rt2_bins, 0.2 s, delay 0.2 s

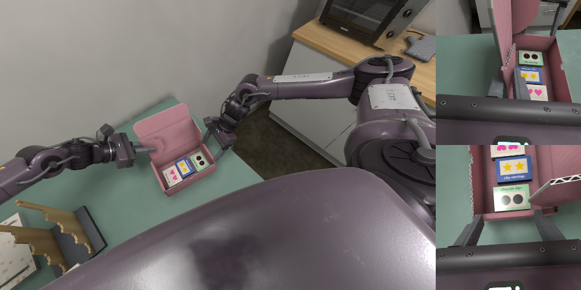R 420 -146 904, -5 52 -85, 100 10 0, 81. L 488 52 968, 8 -83 -56, -100 -9 0, 13. Base. Head -26 60. Camera 110 -29 1515, 45 -22 -87, -43 -90 0

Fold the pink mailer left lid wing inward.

0 128 128 128 128 128 128 67 128 128 128 128 128 128 139 128 128 128 128 128
